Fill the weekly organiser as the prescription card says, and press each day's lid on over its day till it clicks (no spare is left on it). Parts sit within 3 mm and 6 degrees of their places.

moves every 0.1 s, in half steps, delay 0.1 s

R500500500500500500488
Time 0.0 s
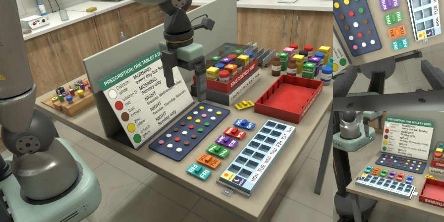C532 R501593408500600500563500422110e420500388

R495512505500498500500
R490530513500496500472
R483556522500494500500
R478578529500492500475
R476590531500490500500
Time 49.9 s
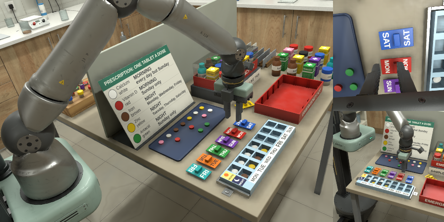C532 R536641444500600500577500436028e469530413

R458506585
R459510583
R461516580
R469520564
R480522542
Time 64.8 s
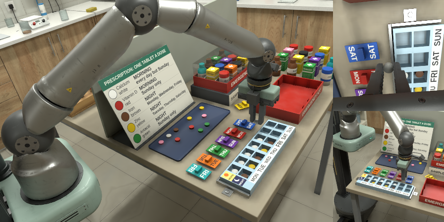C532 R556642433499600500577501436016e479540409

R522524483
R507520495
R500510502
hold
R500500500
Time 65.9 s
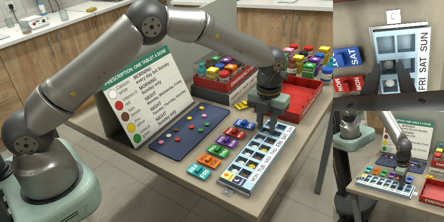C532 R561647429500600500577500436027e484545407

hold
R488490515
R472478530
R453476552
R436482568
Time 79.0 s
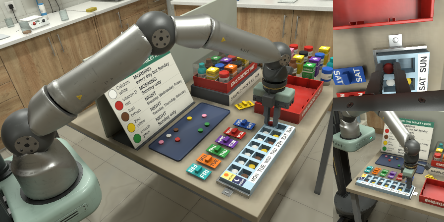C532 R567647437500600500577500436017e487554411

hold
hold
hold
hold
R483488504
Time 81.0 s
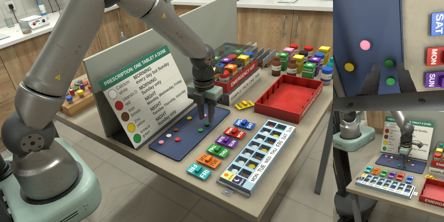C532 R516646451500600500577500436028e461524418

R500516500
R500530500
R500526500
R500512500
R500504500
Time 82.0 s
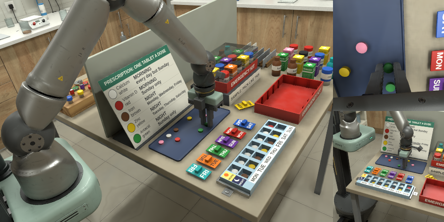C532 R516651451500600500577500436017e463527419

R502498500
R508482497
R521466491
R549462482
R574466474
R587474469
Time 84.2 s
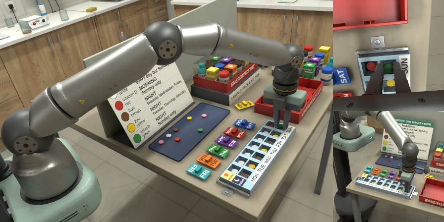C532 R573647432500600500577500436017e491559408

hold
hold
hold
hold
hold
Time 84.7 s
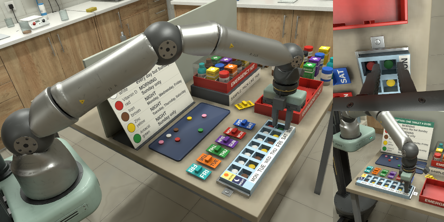C532 R573647432500600500577500436028e491559408

R488488498
R472474496
R448470493
R429476490
R417482489
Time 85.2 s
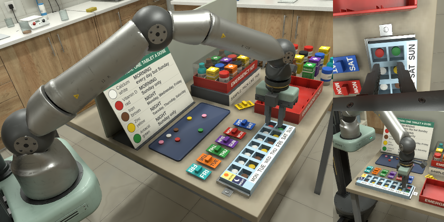C532 R565642431500600500577500436028e486550407

R413490488
R413498490500502500500
R413502490
R413508488
R419514487
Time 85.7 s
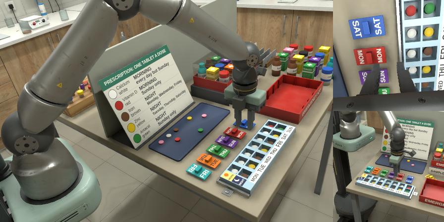C532 R541640427501600500576500435028e472530405

R439520492
R460522495
R482516498
hold
hold
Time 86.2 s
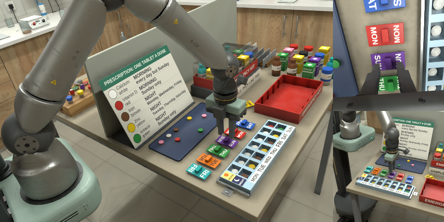C532 R529645426500600500576500435028e466524404

hold
R500518500
R500536500e514518514
R500530502e512516514
R500514502500498500500
hold
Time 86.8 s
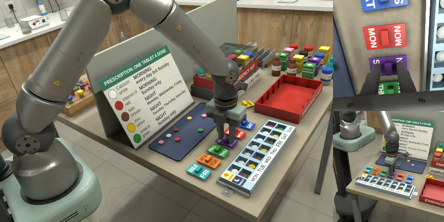C532 R529650426500600500576500435028e469527406

hold
R500500500500500500480
hold
hold
hold
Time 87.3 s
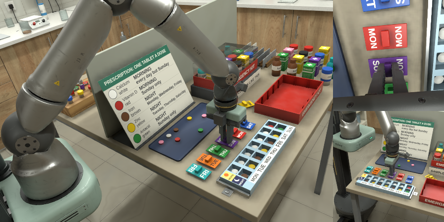C532 R529651426500600500577500436011e469527406

R500498500
R500486500
R502470500
R518456502
R537452507
R563458512
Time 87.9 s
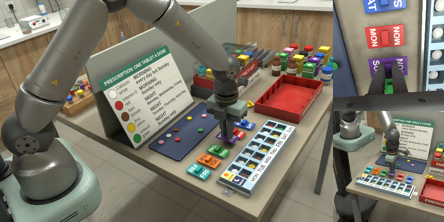C532 R531645426500600500577500436011e467525405

R582470517
R594482519
R596490521
R596498521
R592506520
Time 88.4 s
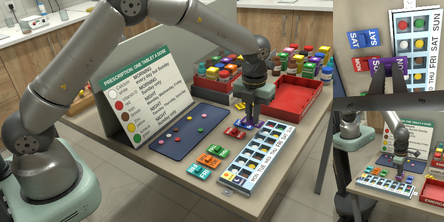C532 R553637431499600500577500436011e477535407

R575516514
R553522511
R527522506
R510522501
R502514500
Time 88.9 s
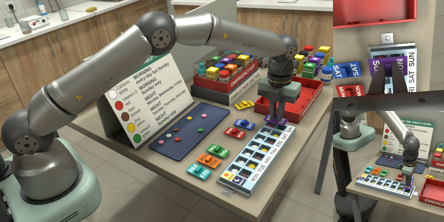C532 R570641435499600500577500436011e488554410

hold
hold
hold
R500504500
R500510500
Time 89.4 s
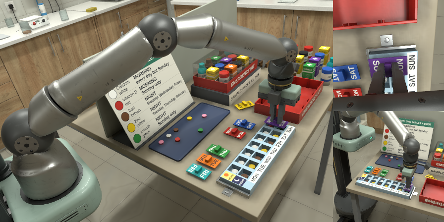C532 R570643435500600500577500436011e488555410

R500514500
R498514500
R498518500
R500522500
R500530500
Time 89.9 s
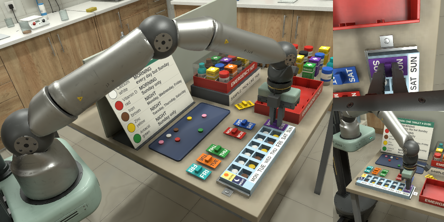C532 R570646435500600500577500436011e489556410

R500540500
hold
hold
R500520500
R500504500500500502517
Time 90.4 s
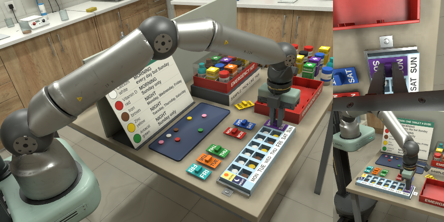C532 R570646435501600500577500436011e489556410

R500502500
hold
hold
R500498500
R500484500
R496468501
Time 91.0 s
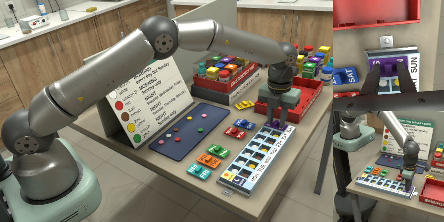C532 R570646435500600500577500436028e489556410

R481462509
R463468521500498500500
R445480531
R433494535500498500500
R428510537
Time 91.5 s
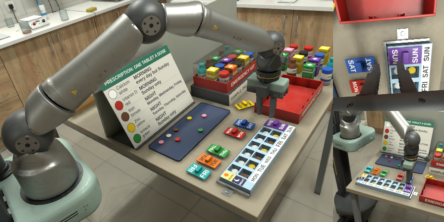C532 R560638440500600500577500437028e483546411

R433520535500498500500
R454528524
R474530513500498500500
R489520505
R497506504
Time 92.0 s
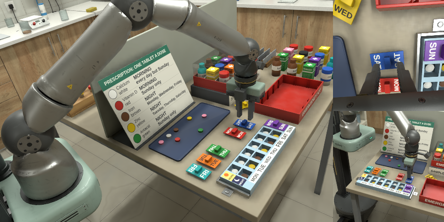C532 R547645446500600500579500438028e476539415

hold
hold
R500518500
R502536500500498500500
R502532500
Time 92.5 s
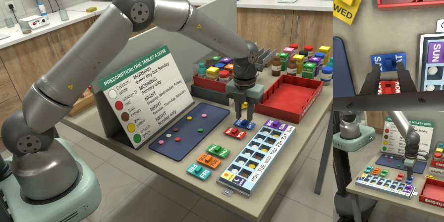C532 R547647446500600500579500438028e477540416

R500514500
R500504500500500500500
hold
hold
R500500500500500500480
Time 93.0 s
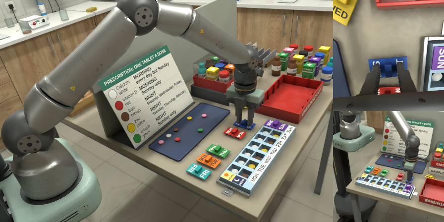C532 R548651446500600500579500439028e478542416

R500500500
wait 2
R500498500500500500497
R500486500500500500497
R500470498500500500497
R507456491500502500497
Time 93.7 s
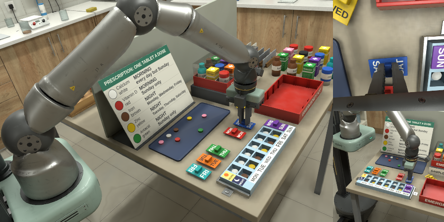C532 R548649446500600500579500439011e478541416

R517450480500502500497
R531456462500502500497
R544466445500502500497
R549482436500502502497
R549498438500504500497
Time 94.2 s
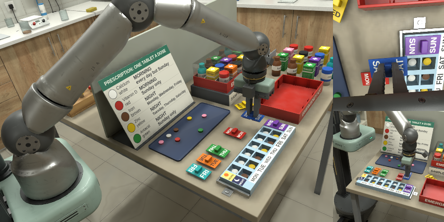C532 R554638438500600500578500438011e478539411

R541514449500504500497
R527522465500502500497
R514526484500500500497
R505524495500500500497
R500516500500500498497
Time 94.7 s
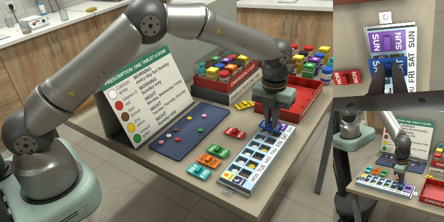C532 R564641427500600500577501436011e484545406

R500504500500500498497
R500498500500500500497
R500500500500500500497
R500502502500500500497
R502504502500500500497
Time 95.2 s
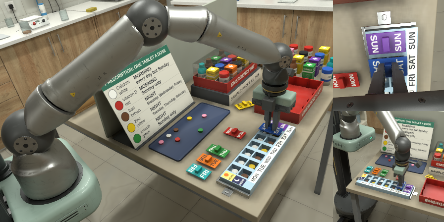C532 R564643427500600500577500436011e484546406

R502510502500500500497
R502512500500500500497
R500514500500500500497
R500518500500500500497
R500522500500500500504
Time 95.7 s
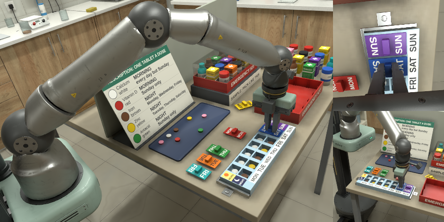C532 R564646427500600500577500436011e485547406

R500532500
R500540500
R500540500
hold
hold
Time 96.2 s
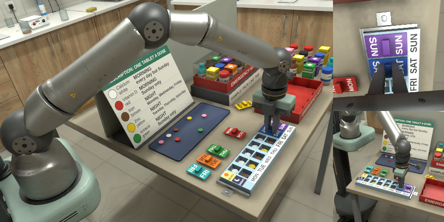C532 R564646427501600500577500436011e486548406

R500520500
R500506500500500502517
R500502500
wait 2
R500498500
R500484500
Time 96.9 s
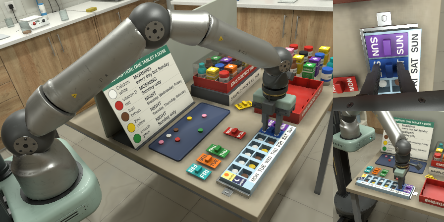C532 R564646427500600500577500436028e486548406

R496468497
R476462487
R449468475
R428476464
R415486456
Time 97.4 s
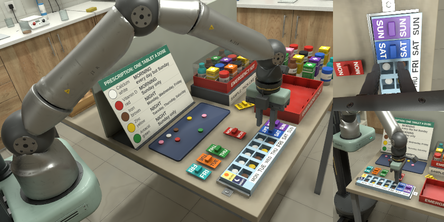C532 R556639423500600500577500436028e480539404

R409492454
R407496453
R407500453
R408502451
R409506454
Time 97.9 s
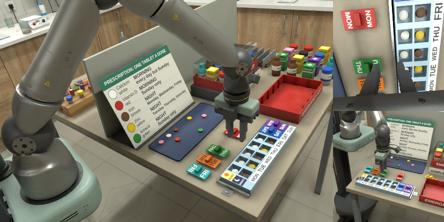C532 R531637410500600501577500436028e465521397

R409510454
R411516454498502500500
R415522456
R436528467500500502500
R460530481
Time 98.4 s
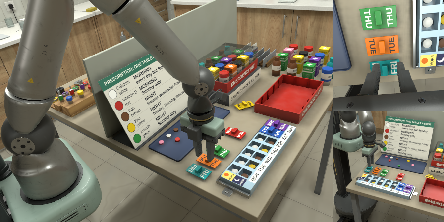C532 R508641397501600500576499435028e452512391

R483520492
R494506497
hold
hold
R500520500
R498536500
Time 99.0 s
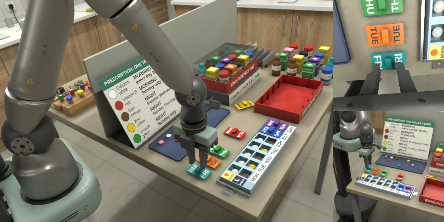C532 R504645396500600500577500436028e453512390

R500530500
R500514500
hold
hold
R500500500500500500480
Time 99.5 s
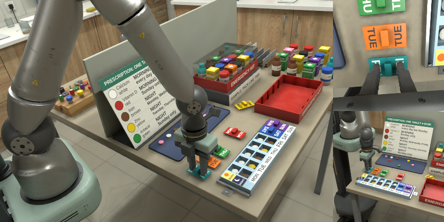C532 R504651396500600500577500436028e457515391

hold
hold
hold
R500498500500500500497
R500486500500500500497
R504470503500500500497
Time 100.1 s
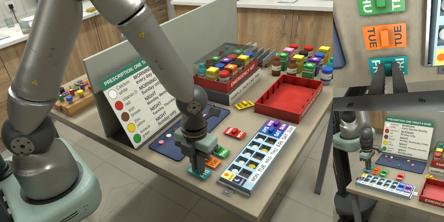C532 R504650395500600500577500436011e457514391

R521458511500500500497
R544454518500498500497
R569460529500498500497
R586470538500500500497
R595482541500500500497
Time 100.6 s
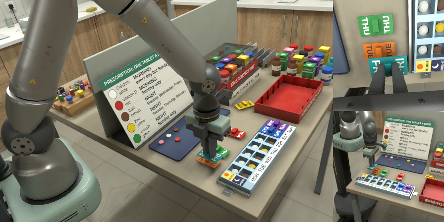C532 R516639401500600500577500436011e454513391

R597488541500500500497
R597494541500500500497
R597498541500500500497
R595504541500500498497
R593508541500500498497
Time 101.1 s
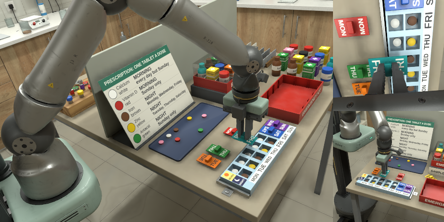C532 R542637412499600500577500436011e469524397

R576514532500500498497
R555522524500500498497
R529524512500500498497
R510522503500500500497
R500512500500500500497
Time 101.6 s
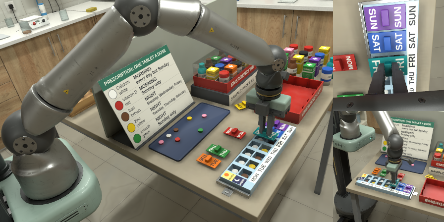C532 R557642419500600500577500436011e480538402

R500504500502500498497
R500500500502500498497
R500500498500500500497
R500500500500500500497
R500500500500500500497
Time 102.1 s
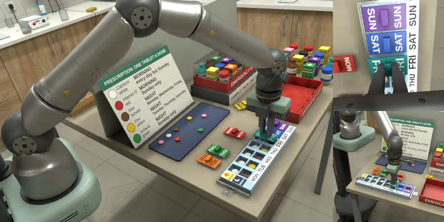C532 R557643419500600500577500436011e481539402

R500504498500500500497
R500510498500500500497
R500514498500500500497
R500514500500500500497
R500518500500500500497
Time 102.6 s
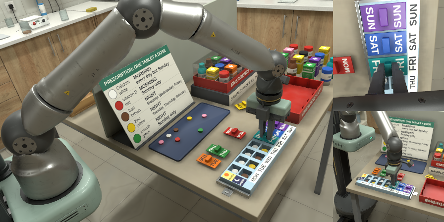C532 R557645419500600500577500436011e482540402

R500522500500500500497
R500530500500500500504
R500540500
R500540500
hold
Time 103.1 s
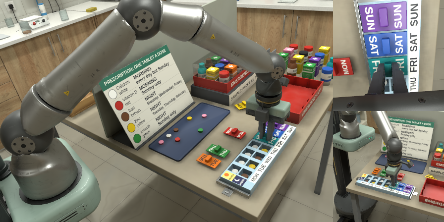C532 R557646419501600501577500436011e482541402

hold
R500520500
R500506500500500502517
R500502500
hold
hold
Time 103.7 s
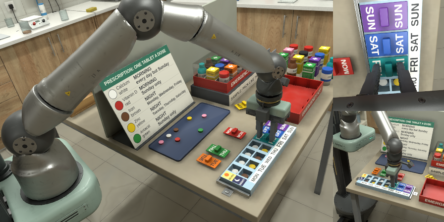C532 R557646419500600500577500436028e482541402

R500498500
R500484500
R496468499
R478462497
R456464496
R434474495
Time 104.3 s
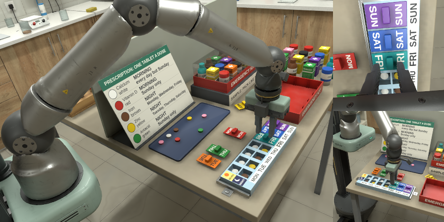C532 R555641419500600500577500436028e479536401

R420486495
R412496492
R412504492
R414516493500502502500
R420526495
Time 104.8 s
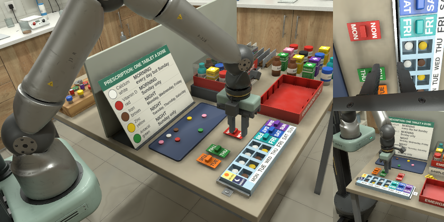C532 R534637417501600501577500436028e466522399

R444532497
R468532498
R488522498
R496508499
hold
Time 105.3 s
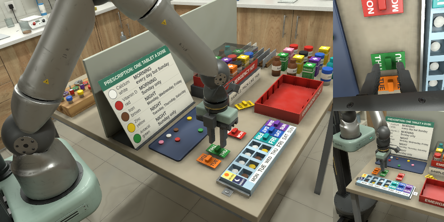C532 R521645416500600500577501436028e462519399

hold
R500518500
R500534500
R500530500
R500514500
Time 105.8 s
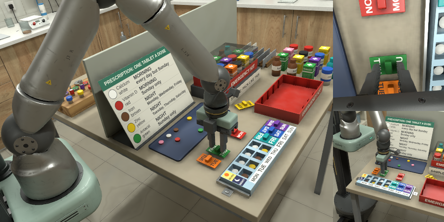C532 R521650416499600500576501436028e464521400

R500504500
R500502500
R500502500500498500480
hold
R500500500
